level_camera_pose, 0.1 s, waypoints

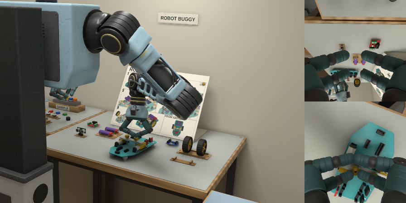R -44 475 1222, -3 97 -24, -99 0 14, 0, tips 19 -7 104, 19 5 102, -19 11 110, -19 -11 108. L -363 402 1498, 36 91 -18, 45 0 89, 16, tips 19 16 109, 19 -16 109, -19 -16 109, -19 16 109. Base. Camera 534, 1 25 97, 100 -4 0
R489619556497597476401500514000t500500500i500500500m500500500r500500500 L409601625536591482545500589016t500500500i500500500m500500500r500500500 B500500500

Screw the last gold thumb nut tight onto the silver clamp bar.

R487619556489597479412500547008t500494504i500509505m500495497r500504498 L409600625537591482545500589017t500501500m500499500r500501500
